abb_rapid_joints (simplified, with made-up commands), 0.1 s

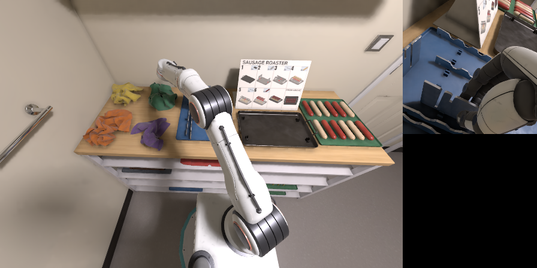R joints -31 49 59 -69 102 100, 731 231 931, 20 1 -98, 2 -100 0, 9, tips 21 52 177, 33 82 178, 9 82 178, -14 57 94, -31 56 85. Torso joints 477. Base. Head 3 53. Camera 16 162 1535, 60 3 -80, 5 -100 0
MoveAbsJ [-31.2,48.6,59.2,-68.9,102.2,99.7], v10, fine, tool0;
g_MoveTo 8.6;
Set_thumb [21.4,52.0,176.9];
Set_index [33.3,82.2,178.1];
Set_middle [8.8,81.7,178.2];
Set_ring [-13.8,57.2,93.8];
Set_little [-30.5,55.8,84.8];
Set_torso [477.2];
Set_base [0.0,0.0,0.0];
Set_head [3.0,53.1];

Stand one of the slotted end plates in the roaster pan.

MoveAbsJ [-31.2,48.8,58.8,-68.9,102.4,99.5], v20, fine, tool0;
g_MoveTo 0.0;
Set_thumb [21.4,57.0,176.9];
Set_index [33.3,77.2,178.1];
Set_middle [8.8,75.6,178.2];
Set_ring [-13.8,57.5,93.6];
Set_little [-30.0,56.0,84.6];
